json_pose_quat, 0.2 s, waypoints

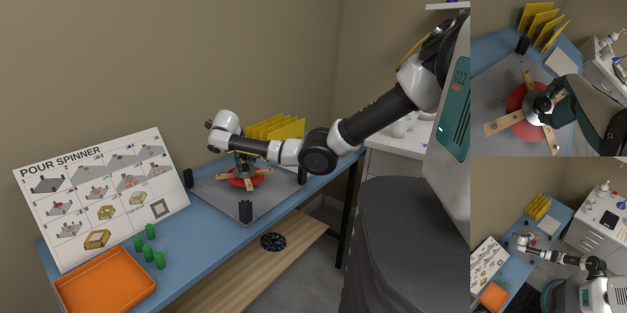R 465 -511 100, 0 1 -100, -43 -90 -1, 38, tips 16 20 124, 25 72 125, 6 73 125, -10 43 56, -22 41 51. Base. Camera 229 357 573, 27 -86 -44, -96 -28 -5
{"arm": {"position": [0.465, -0.511, 0.100], "rotation": [0.004, -0.975, 0.222, 0.001], "gripper": 0.038, "thumb": [0.016, 0.020, 0.124], "index": [0.025, 0.072, 0.125], "middle": [0.006, 0.073, 0.125], "ring": [-0.010, 0.043, 0.056], "little": [-0.022, 0.041, 0.051]}, "base": [0.000, 0.000, 0.000]}

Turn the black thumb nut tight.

{"arm": {"position": [0.466, -0.511, 0.100], "rotation": [0.004, -1.000, 0.014, 0.000], "gripper": 0.039, "thumb": [0.015, 0.019, 0.124], "index": [0.024, 0.074, 0.125], "ring": [-0.010, 0.042, 0.059], "little": [-0.021, 0.039, 0.053]}}
